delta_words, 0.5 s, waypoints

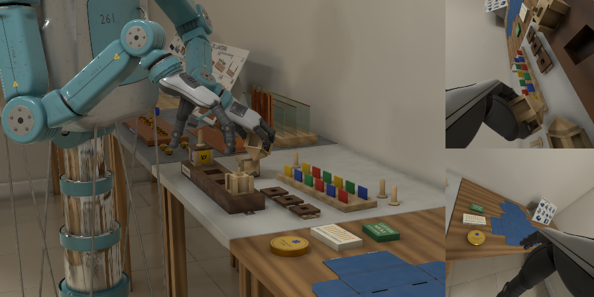R -48 312 1334, 0 100 0, 89 0 -45, 96, tips 15 -12 123, 21 106 124, 4 106 125. L 82 444 1913, 38 77 50, -80 0 60, 33, tips 16 -22 124, 21 -70 125, 4 -70 125. Base. Camera 553, -1 23 97, 100 3 0

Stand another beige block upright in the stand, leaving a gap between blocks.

R right 0 L left 117 down 4 near 22 tipaway 17 cw 31 tipright 22 close 15t501483496i499512497m500507498 B500500500
